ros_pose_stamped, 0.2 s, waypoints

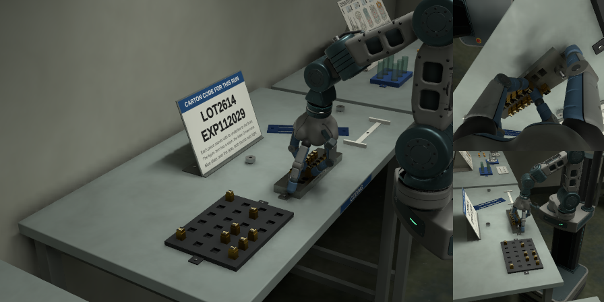R 371 -94 946, 5 -17 -98, 77 -62 14, 9, tips 0 -13 156, 98 0 156, 0 15 157, -109 0 150. Base. Camera 706 1186 1604, -9 -90 -42, -99 11 -3
pose: {position: {x: 0.3713, y: -0.0942, z: 0.9460}, orientation: {x: 0.901, y: 0.425, z: -0.013, w: 0.087}}
gripper: {position: 0.0088}
thumb: {thumb_x: 0.0000, thumb_y: -0.0129, thumb_z: 0.1562}
index: {index_x: 0.0976, index_y: 0.0000, index_z: 0.1560}
middle: {middle_x: 0.0000, middle_y: 0.0149, middle_z: 0.1571}
ring: {ring_x: -0.1088, ring_y: 0.0000, ring_z: 0.1504}
base: {forward: 0.0000, left: 0.0000, turn_left: 0.000}

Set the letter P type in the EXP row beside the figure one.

pose: {position: {x: 0.3721, y: -0.0966, z: 0.9429}, orientation: {x: 0.903, y: 0.426, z: -0.011, w: 0.065}}
gripper: {position: 0.0000}
thumb: {thumb_x: 0.0000, thumb_y: 0.0122, thumb_z: 0.1392}
index: {index_x: 0.0972, index_y: 0.0000, index_z: 0.1562}
middle: {middle_x: 0.0000, middle_y: -0.0270, middle_z: 0.1221}
ring: {ring_x: -0.1084, ring_y: 0.0000, ring_z: 0.1510}
